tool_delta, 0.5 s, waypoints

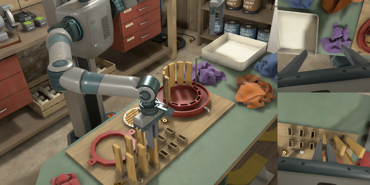R -18 832 824, 0 100 0, -71 1 -71, 11. L 369 710 1562, 0 100 0, -51 0 -86, 128. Base. Camera 967, -5 58 81, 100 9 0

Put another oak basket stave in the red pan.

R498494445500500500489 L500500500500500500500 B500500500
